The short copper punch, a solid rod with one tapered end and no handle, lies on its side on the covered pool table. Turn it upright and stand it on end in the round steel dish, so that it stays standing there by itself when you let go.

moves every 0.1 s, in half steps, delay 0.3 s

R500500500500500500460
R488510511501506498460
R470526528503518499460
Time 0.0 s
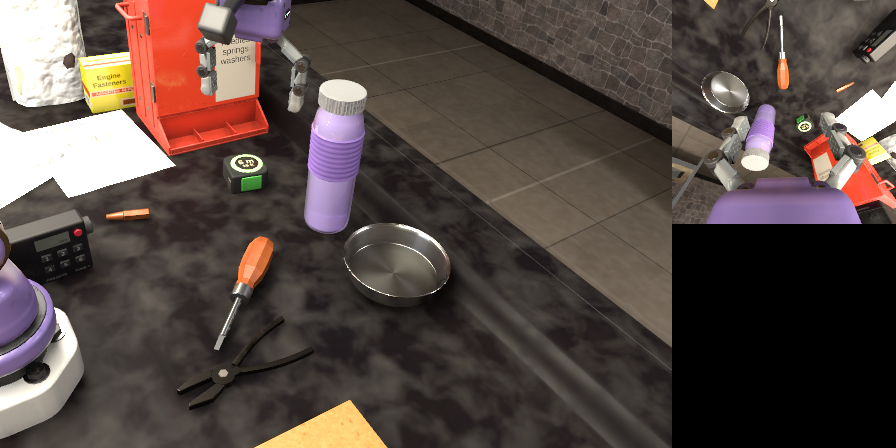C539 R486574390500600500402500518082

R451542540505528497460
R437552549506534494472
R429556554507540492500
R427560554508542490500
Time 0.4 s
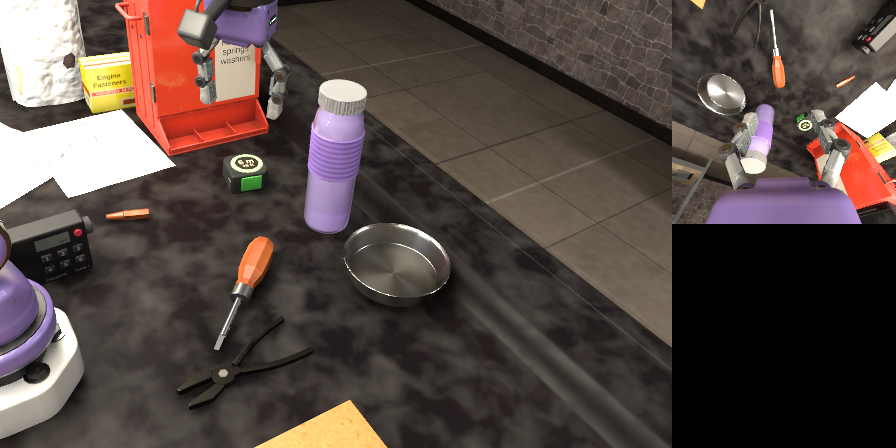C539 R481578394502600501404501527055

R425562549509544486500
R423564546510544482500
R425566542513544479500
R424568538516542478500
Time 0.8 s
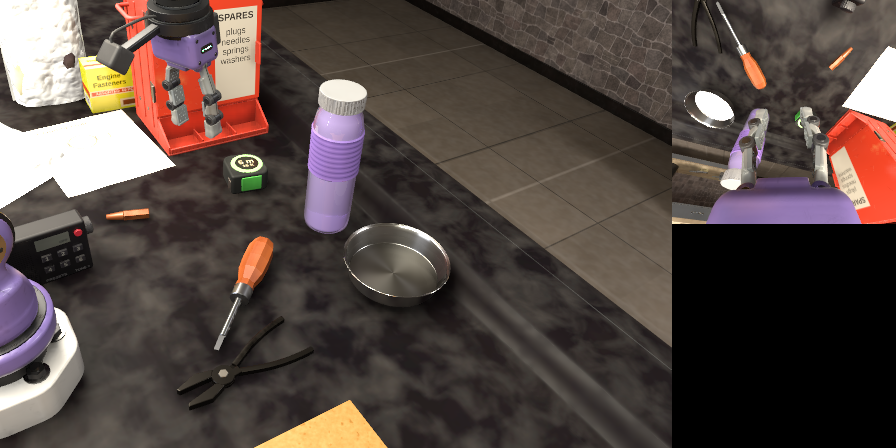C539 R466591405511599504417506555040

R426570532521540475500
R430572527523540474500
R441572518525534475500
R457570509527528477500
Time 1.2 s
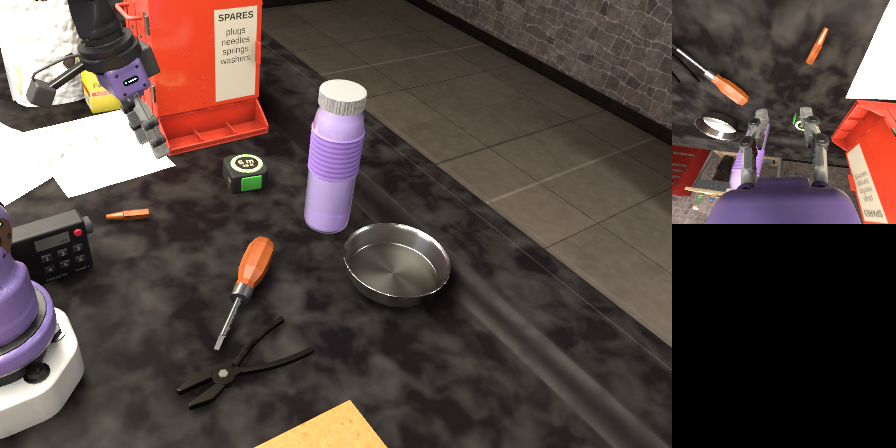C539 R449606414530595508441512580040

R472562503523522480500
R486554497518516485500
R495536496511508491500
R499514497
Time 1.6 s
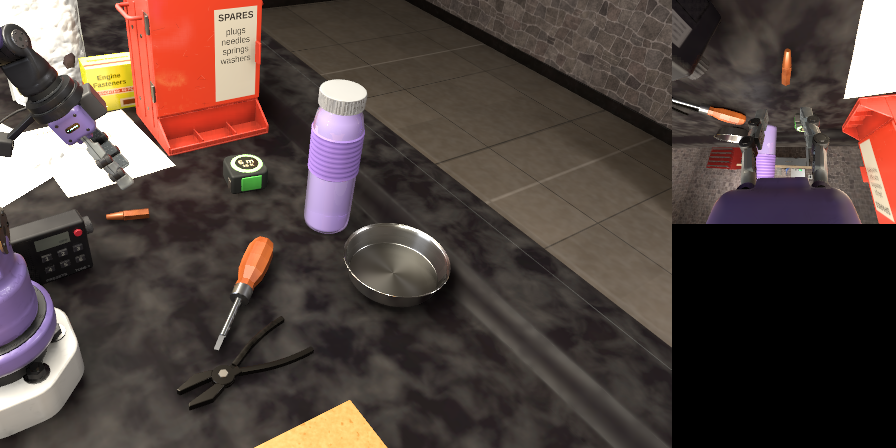C539 R437622417550585515464505593040

hold
hold
R504518501
R509538505500502500500
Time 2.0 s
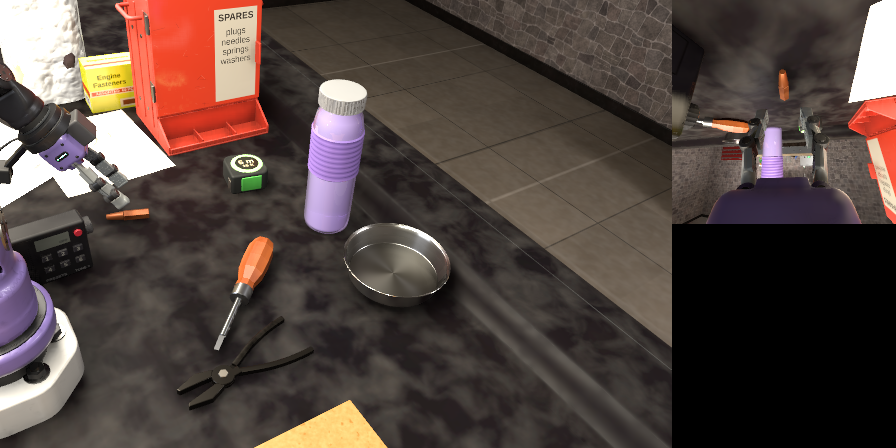C539 R436628416556581518469500595040

R511542504
R509534503500500500490
R506524502
R504514501
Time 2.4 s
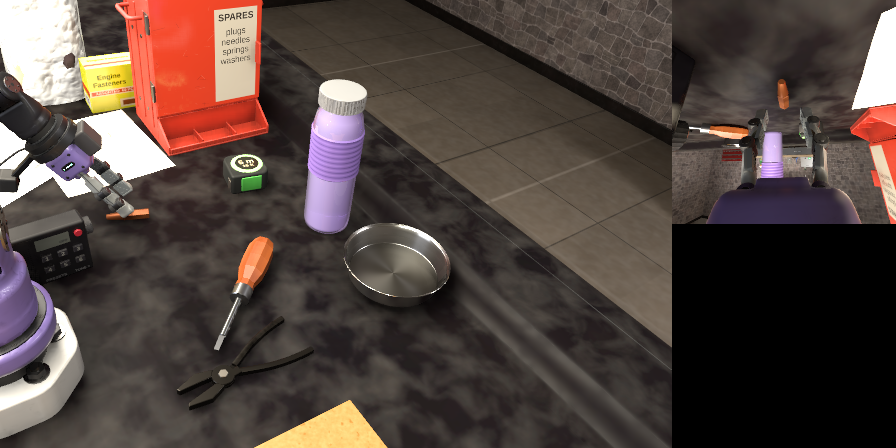C539 R438634417556581517470500595040

R500506500
hold
hold
R500500500500500500470
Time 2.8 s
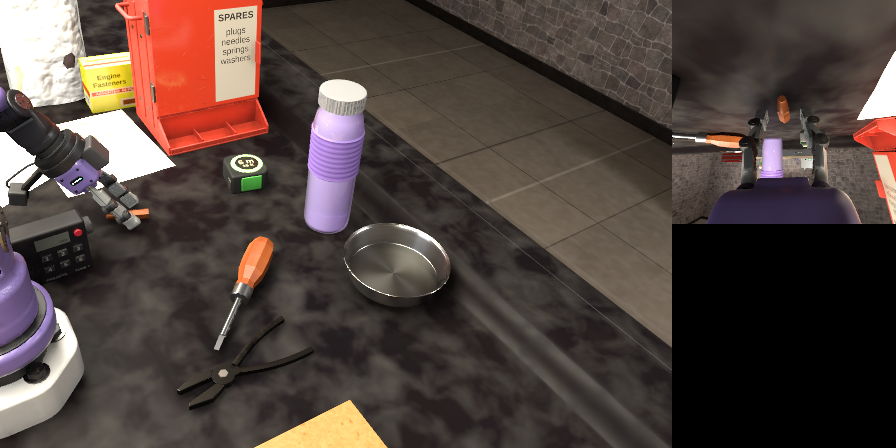C539 R439638417556581518470500595038

hold
hold
hold
hold
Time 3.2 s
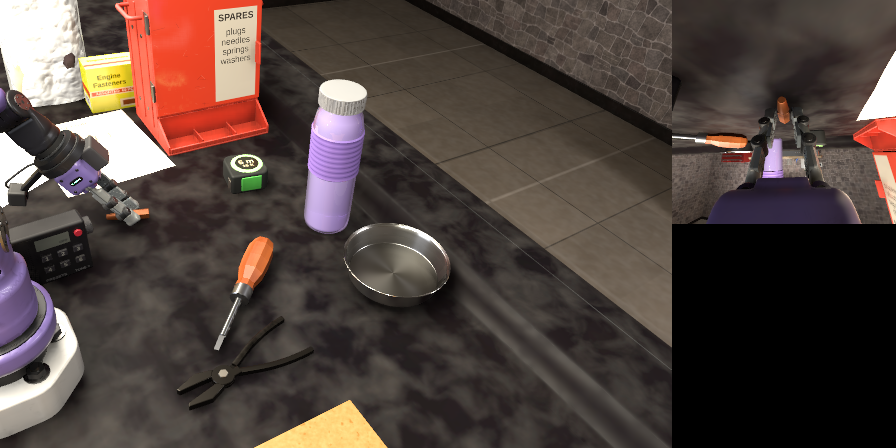C539 R439638417556581518470500595015

hold
R503482503491494501500
R508464507478488503500
R520452504467480504500
R531448502463472503500
R541450497460466501500
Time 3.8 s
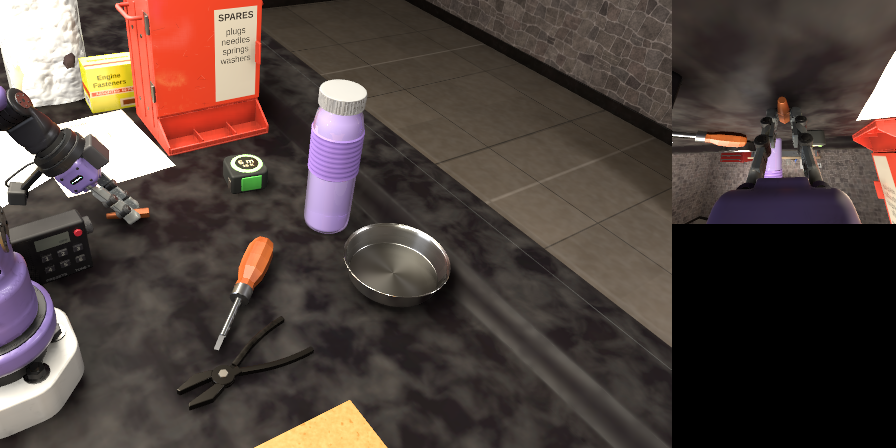C539 R439637418556581517468503595014

R551456492458460501500
R561464489458456501500
R566472486458456499500
R570480481460454495500
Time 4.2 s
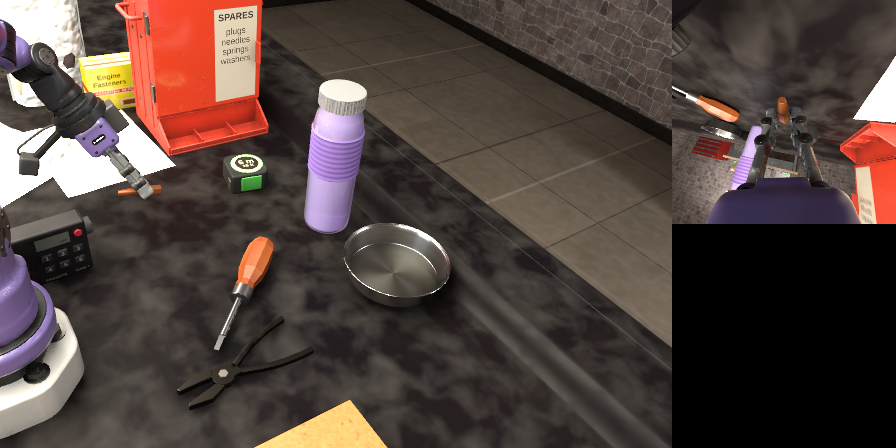C539 R445626418552586504450526582014

R572484480462452494500
R573488478462452494500
R575490478462452494500
R575494478462452494500
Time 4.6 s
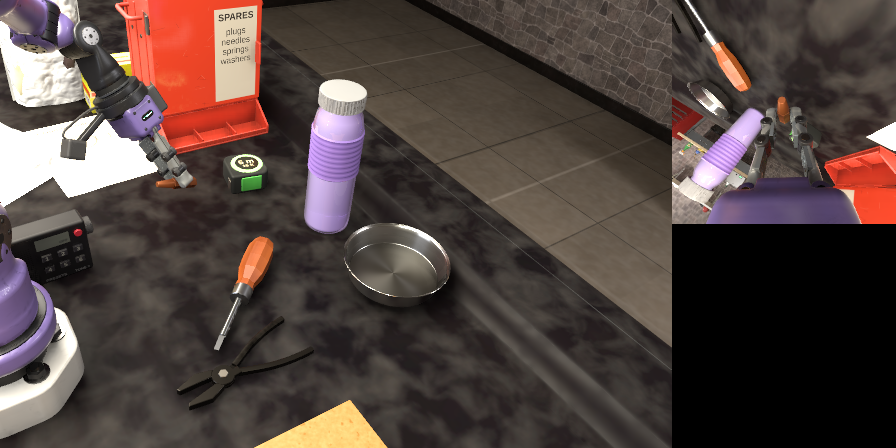C539 R460619415552585495427548549014

R575496477462452494500
R575496477460452493500
R573498476460454493500
R573500476460454493500
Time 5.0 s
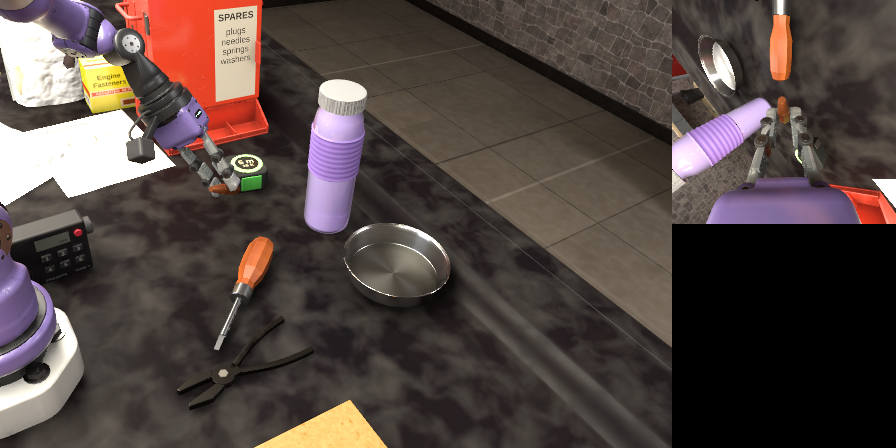C539 R476617410558581491419559505014

R573502478462452494500
R571506477460454493500
R571508477460454493500
R570508479460454493500
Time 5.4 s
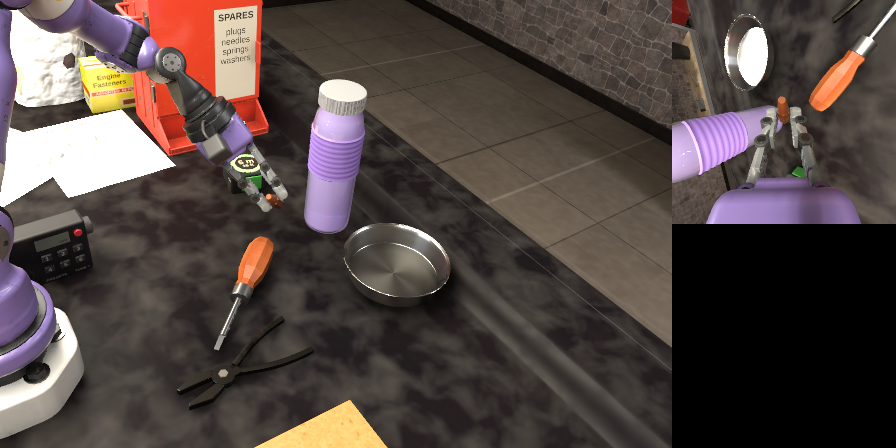C539 R493617405565575489428556459014

R570508481460454493500
R571508484458454492500
R571510488461454491500
R568510493463458492500
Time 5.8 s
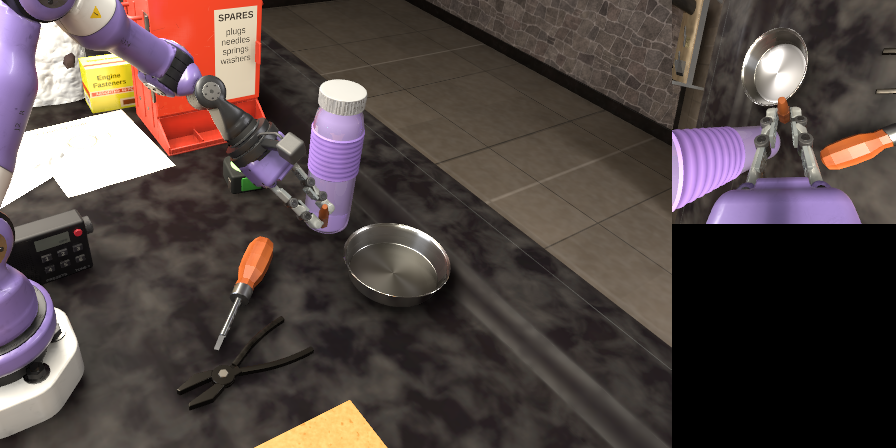C539 R509618400572569491451541423014

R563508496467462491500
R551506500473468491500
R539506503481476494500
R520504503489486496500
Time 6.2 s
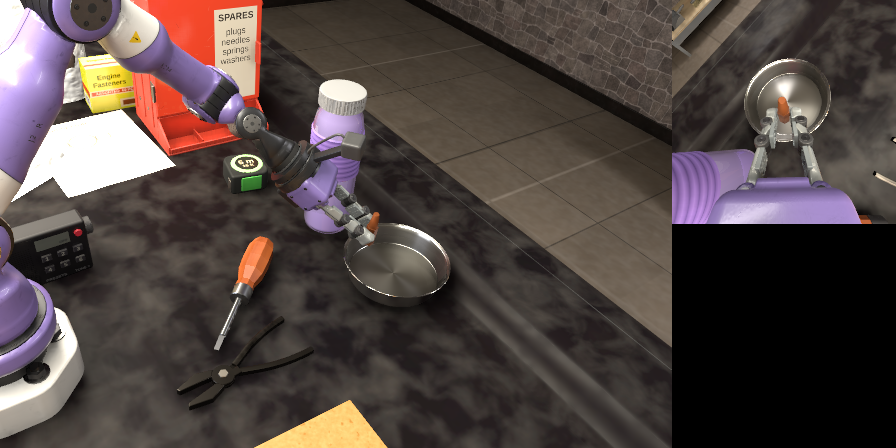C539 R525620398577563496482515403014

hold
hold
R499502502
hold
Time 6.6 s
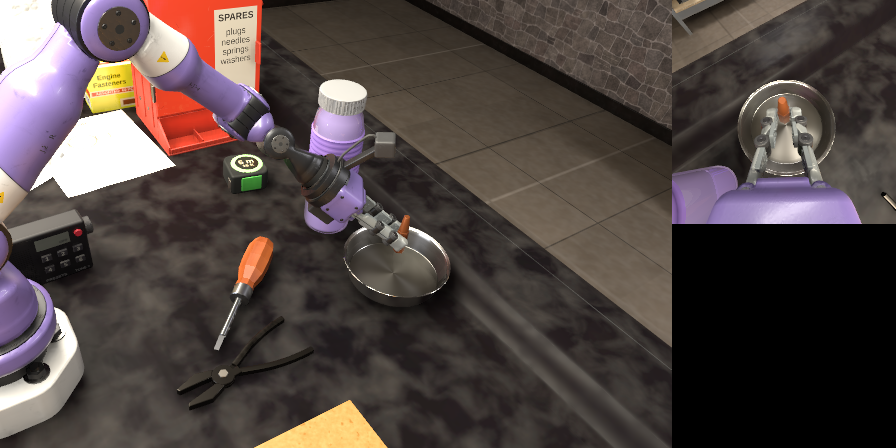C539 R534621397581559500500500400013

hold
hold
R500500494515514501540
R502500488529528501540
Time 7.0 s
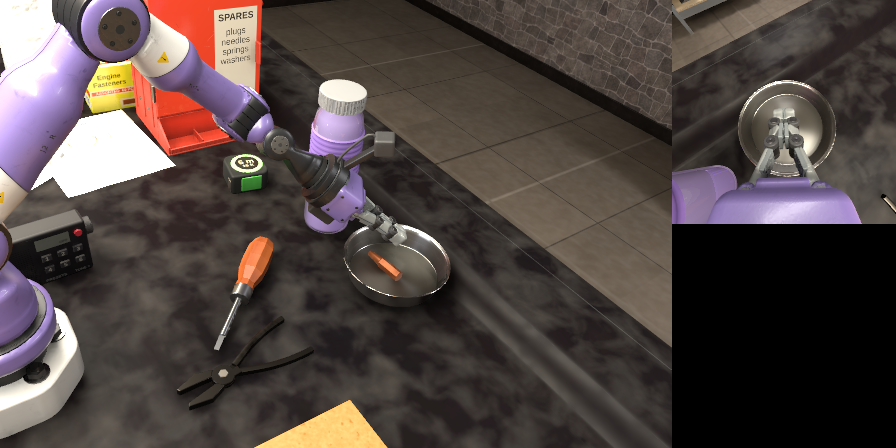C539 R534622398581559501501500400000

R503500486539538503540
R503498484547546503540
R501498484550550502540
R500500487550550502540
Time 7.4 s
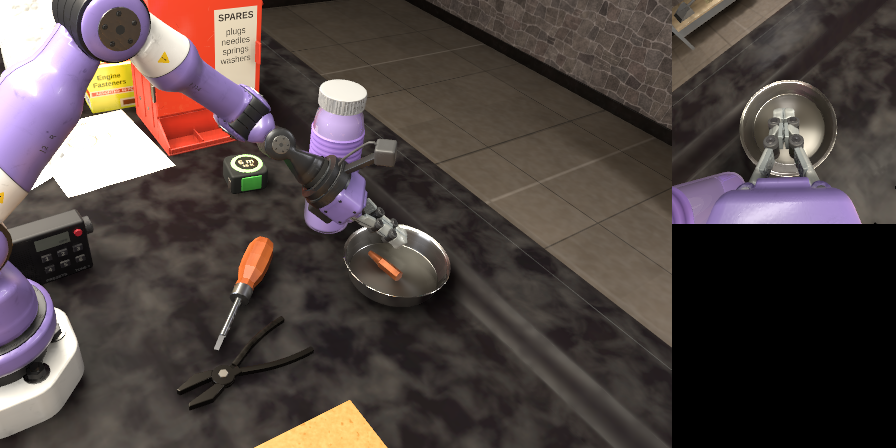C539 R534622396580560498487515402000

R501500492550550502523
R500500494551552500500
R498500493551552500500
R499500496549552499500
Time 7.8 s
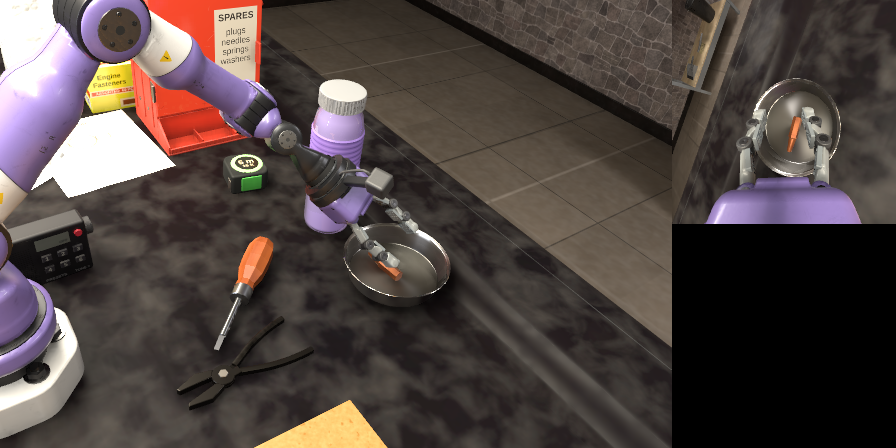C539 R535621393577564492453548426046

R499500497548552501500
R498500499548552501500
R498500499549554499500
R497502501549554499500
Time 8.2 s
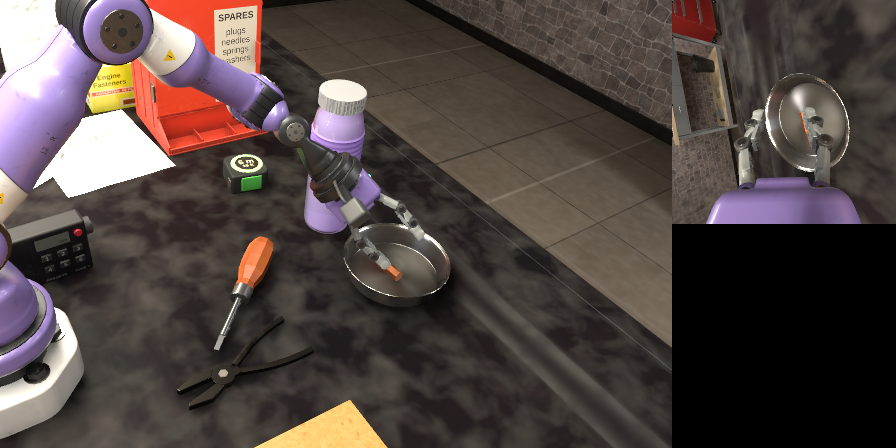C539 R535621392572568488431568473046

R497502503549554499500
R497502503547554499500
R496502505547554499500
R496504507547556499500
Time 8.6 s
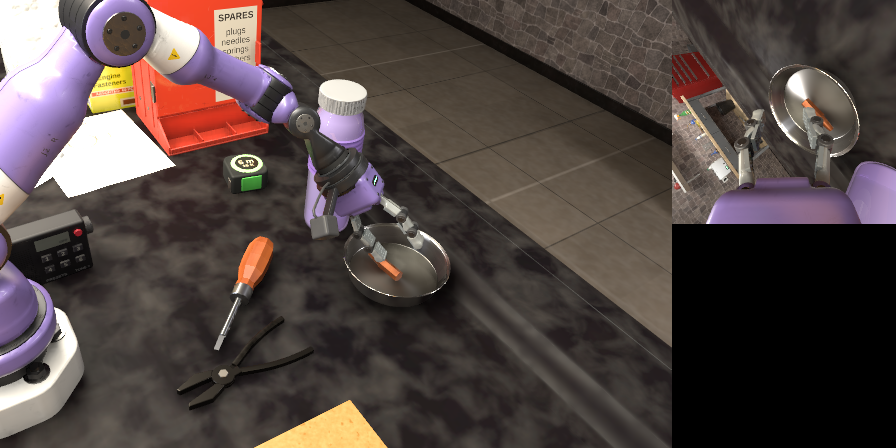C539 R534622392566574486431567528046

R494504511544556500500
R494504513544556500500
R492504516545556498500
R494504517542556499500
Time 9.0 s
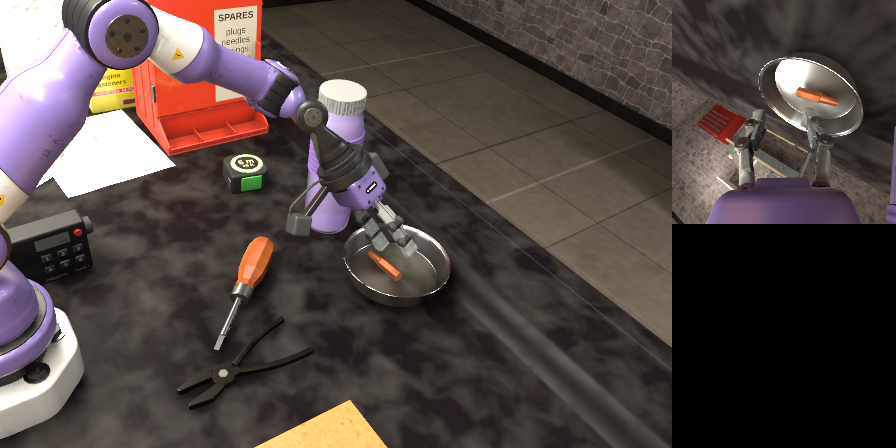C539 R533622393560579487454548575046

R494506517538552500500
R496506513534548499500
R497506509528538499500
R498506506519528500500
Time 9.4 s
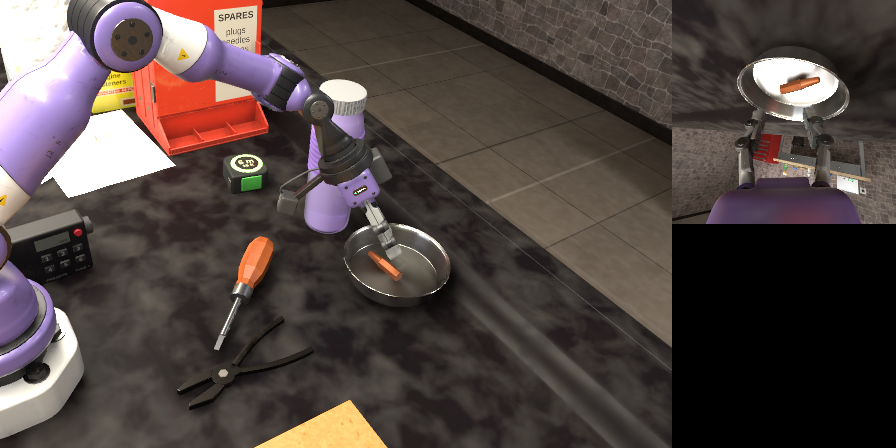C539 R531623397555583488492519598046

R499504502511516499500
hold
hold
R506518500500500500504
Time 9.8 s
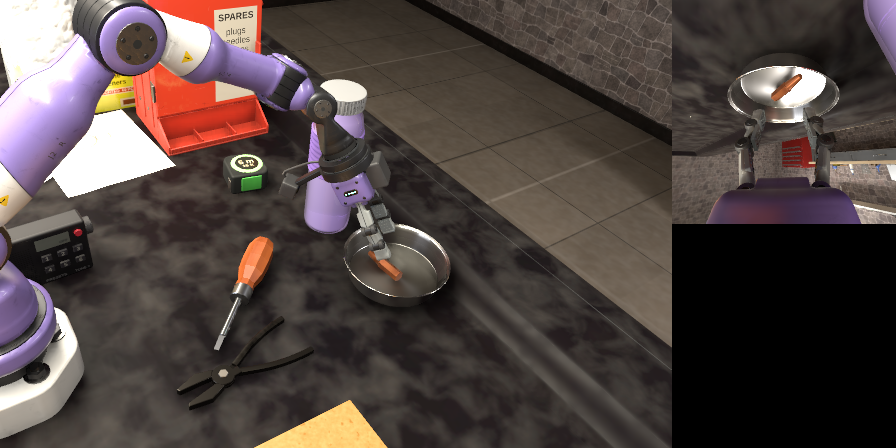C539 R531625399552585490519501598046

R511536499
R509542497
R508536496500500500482
R507526498
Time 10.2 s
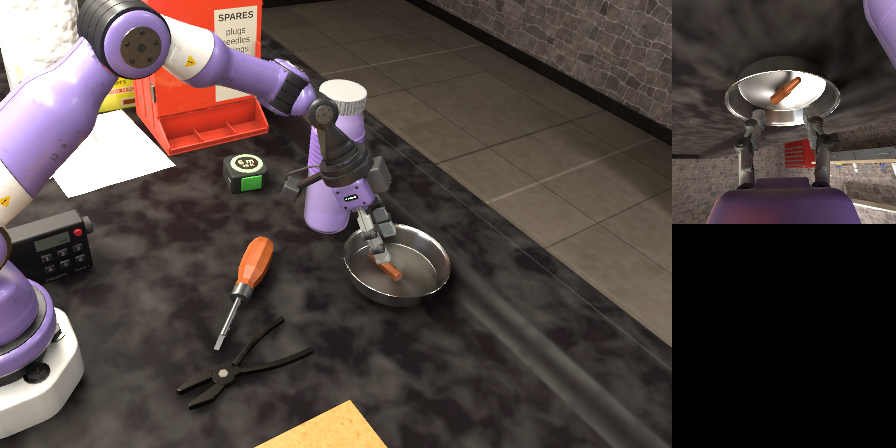C539 R532627399552585490520500598046

R504514499
R500506500
R500502500
hold
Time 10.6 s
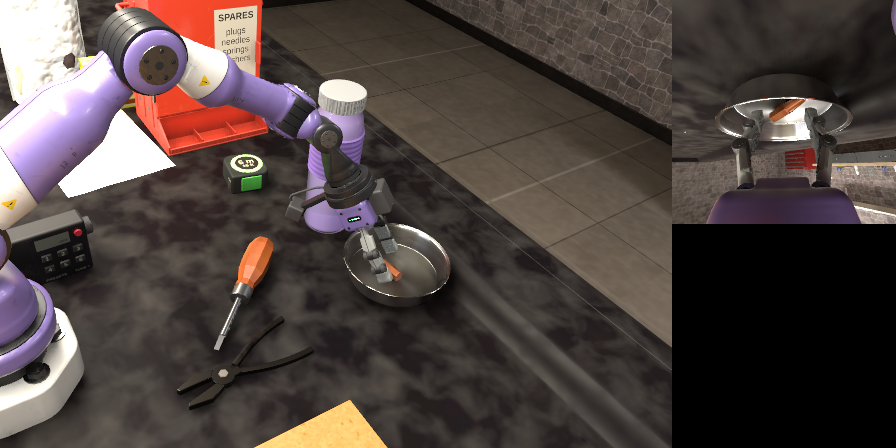C539 R533634398552585490520500598050

R500500500500500500470
hold
hold
hold
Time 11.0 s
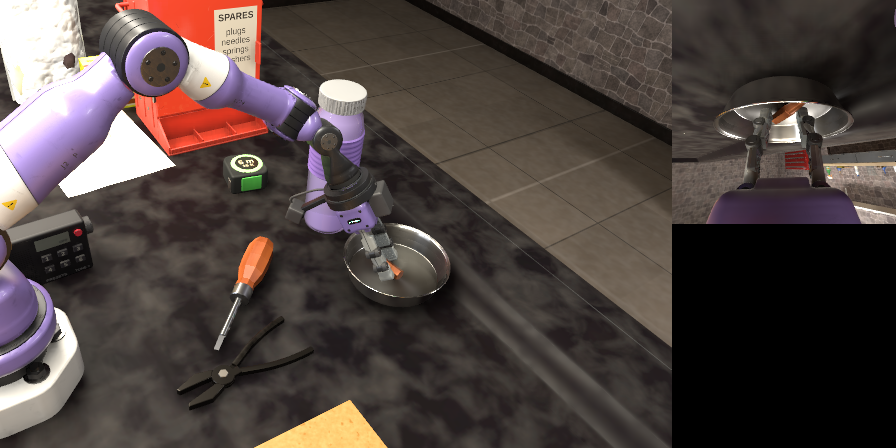C539 R534635398552585490520500598027

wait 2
R501496498493488502500
R502492494487476502500
R504486493479466499500
R503484491473460497500
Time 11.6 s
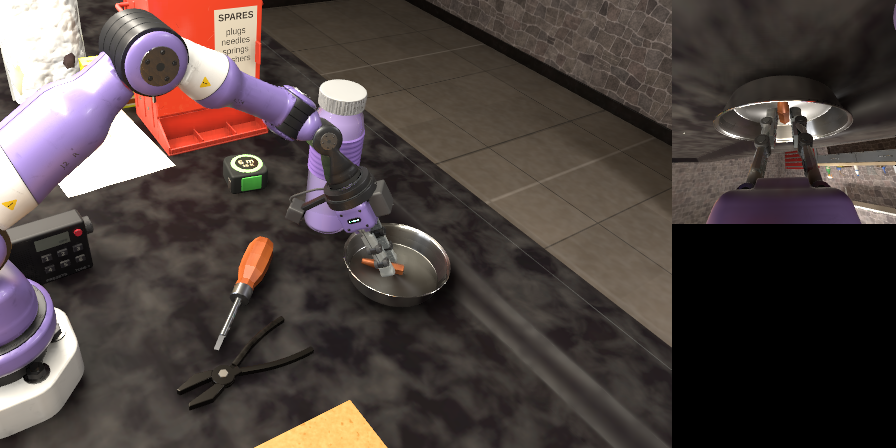C539 R534635398552585490520499598014

R504484489471456499500
R504484489466454499500
R503486491465452497500
R503486492465452497500
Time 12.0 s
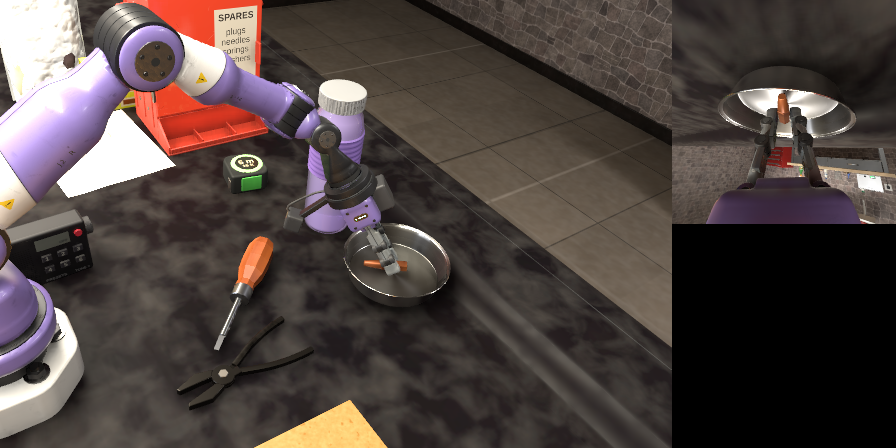C539 R534632397555583490495515599014

R503488492463454498500
R503488492461456497500
R502488494461456497500
R501488496461456497500
